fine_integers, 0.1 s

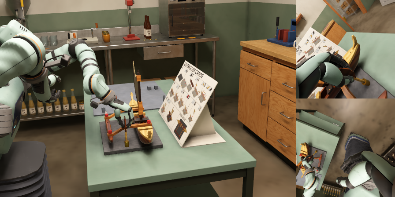R 339 -386 381, 34 93 -15, -28 -5 -96, 20, tips 13 23 105, 20 56 106, 5 56 105. L 548 -83 114, 6 5 -100, -98 18 -5, 8, tips 13 -30 105, 20 -51 105, 6 -49 106. Base. Camera 429 -1277 626, 17 93 -32, 98 -19 -5
33939,-38586,38143,-16444,5100,-778,1993,1277,2304,10464,1977,5551,10551,536,5563,10541,54837,-8314,11394,-19667,23543,-6,761,1264,-2967,10466,2035,-5122,10484,636,-4855,10599,0,0,0

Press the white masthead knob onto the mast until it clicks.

33941,-38577,38146,-16449,5101,-781,1987,1237,2361,10420,1975,5558,10550,565,5554,10601,54836,-8314,11416,-19668,23542,-10,1541,1274,-2565,10462,2036,-5420,10528,631,-5398,10597,-7,6,0
